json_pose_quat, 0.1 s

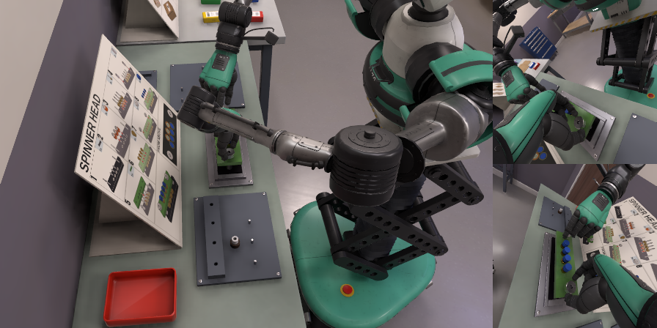R 471 -76 84, 1 -1 -100, 48 87 -1, 16, tips 15 25 125, 15 69 126, 7 44 66, -10 42 59, -22 40 53. L 472 80 85, 1 1 -100, 52 86 2, 17, tips 16 -25 124, 16 -69 126, 7 -44 69, -10 -41 60, -22 -40 55. Base. Camera 522 782 808, -9 -67 -74, -99 11 2
{"right": {"position": [0.471, -0.076, 0.084], "rotation": [0.004, 0.250, 0.968, -0.004], "gripper": 0.016, "thumb": [0.015, 0.025, 0.125], "index": [0.015, 0.069, 0.126], "middle": [0.007, 0.044, 0.066], "ring": [-0.010, 0.042, 0.059], "little": [-0.022, 0.040, 0.053]}, "left": {"position": [0.472, 0.080, 0.085], "rotation": [0.005, 0.269, 0.963, 0.008], "gripper": 0.017, "thumb": [0.016, -0.025, 0.124], "index": [0.016, -0.069, 0.126], "middle": [0.007, -0.044, 0.069], "ring": [-0.010, -0.041, 0.060], "little": [-0.022, -0.040, 0.055]}, "base": [0.000, 0.000, 0.000]}

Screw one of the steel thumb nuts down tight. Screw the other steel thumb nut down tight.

{"right": {"rotation": [0.000, 0.062, 0.998, -0.001], "middle": [0.007, 0.043, 0.071], "ring": [-0.010, 0.039, 0.063], "little": [-0.021, 0.040, 0.057]}, "left": {"position": [0.472, 0.080, 0.086], "rotation": [0.009, 0.017, 1.000, 0.003], "gripper": 0.016, "thumb": [0.015, -0.025, 0.124], "index": [0.015, -0.068, 0.126], "middle": [0.006, -0.044, 0.072], "ring": [-0.010, -0.040, 0.064], "little": [-0.021, -0.039, 0.056]}}
